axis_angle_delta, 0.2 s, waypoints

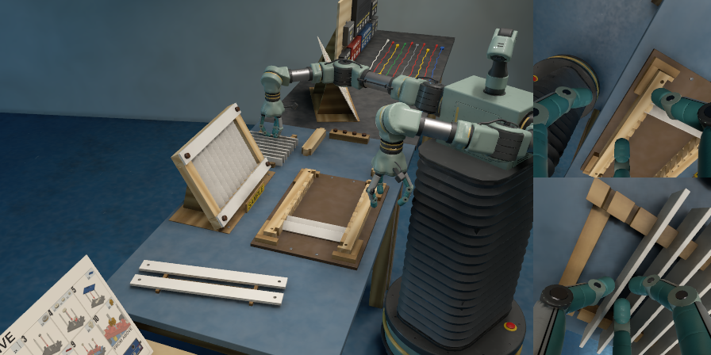R 333 -739 863, -1 0 -100, 87 49 -1, 18, tips 0 -17 147, 15 8 147, -14 8 146. L 586 42 1031, 0 0 -100, 100 -4 0, 68, tips 0 42 147, 37 -21 146, -36 -21 146. Base. Camera 1714 896 1886, -55 -67 -50, -77 64 0

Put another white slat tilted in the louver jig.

right position: 0.0 0.0 -0.8; rotation: -0.72 -0.66 0.22 0.2; gripper: 1.8; thumb: 0.0 0.0 0.0; index: 0.0 0.0 0.0; middle: 0.0 0.0 0.0
left position: 0.0 0.0 0.0; thumb: 0.0 -0.1 0.0; index: 0.0 0.0 0.0; middle: 0.0 0.0 0.0
base: 0.0 0.0 0.0
